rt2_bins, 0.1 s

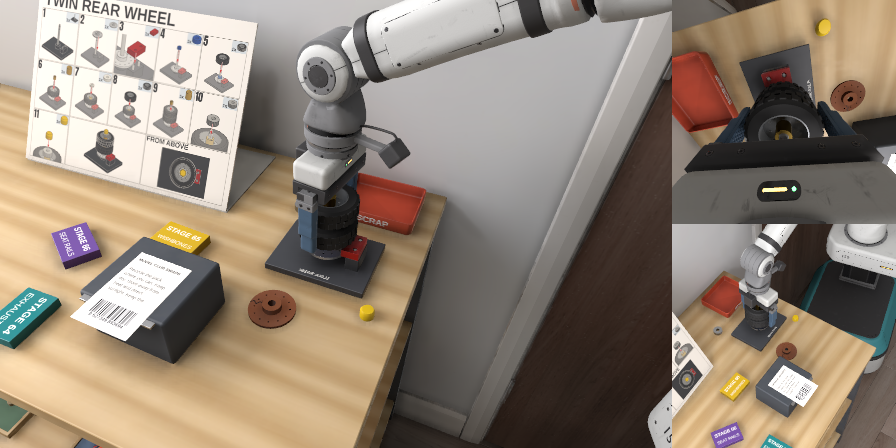R 630 -205 74, 0 0 -100, 34 94 0, 95. Camera 553 304 492, 10 -77 -63, -99 -17 4

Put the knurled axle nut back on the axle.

0 128 128 140 128 128 128 36
